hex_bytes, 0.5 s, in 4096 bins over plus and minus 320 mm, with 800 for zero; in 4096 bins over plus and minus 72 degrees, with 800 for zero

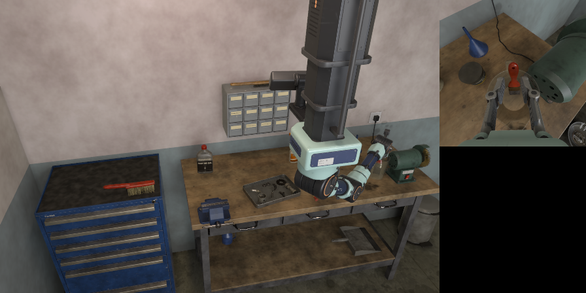R 819 1015 1534, 37 67 64, 87 0 -50, 32. Base. Camera 1146, -1 53 85, 100 2 0

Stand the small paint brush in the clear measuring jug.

8077FE6A1800800800AAB800800800
